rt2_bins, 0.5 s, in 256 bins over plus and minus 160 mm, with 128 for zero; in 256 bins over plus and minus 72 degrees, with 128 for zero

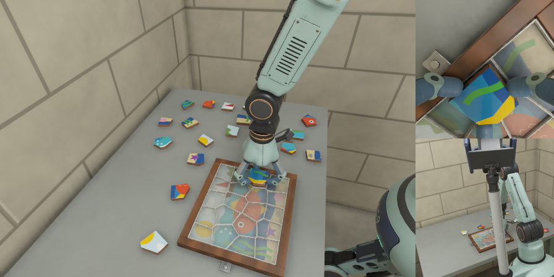R 374 -32 23, 0 -1 -100, -29 96 -1, 49, tips 0 -33 137, 28 16 137, -28 16 137. Base. Camera 315 467 580, 29 -71 -64, -94 -33 -5

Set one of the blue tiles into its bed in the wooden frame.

0 128 128 129 128 128 128 156 128 121 133 136 132 133 118 133 135 128 128 128
